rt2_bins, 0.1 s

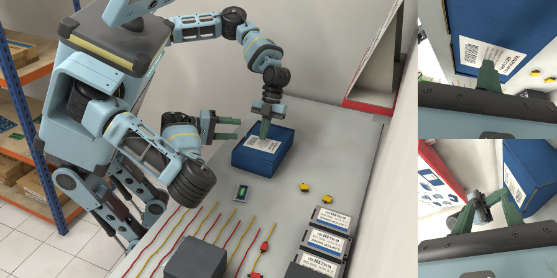R 422 -21 147, 96 24 -14, -16 5 -99, 50. L 515 35 90, -14 -39 -91, 94 -33 -1, 0. Base. Camera 477 -1034 806, -12 82 -57, 99 14 -1

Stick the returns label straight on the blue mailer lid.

0 128 128 128 128 128 128 139 121 131 124 128 128 128 253 128 128 128
